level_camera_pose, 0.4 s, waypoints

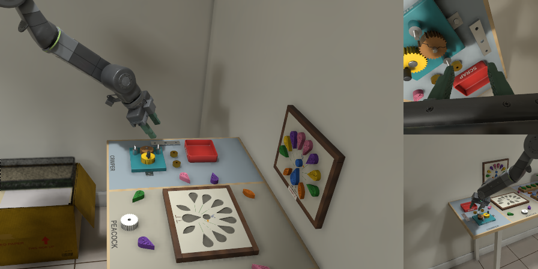R -100 585 1089, 46 84 29, 11 -38 92, 50. Camera 680, 5 48 88, 100 -10 0
R475646522546584529511462592050

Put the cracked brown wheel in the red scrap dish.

R473646519546584529571446545050
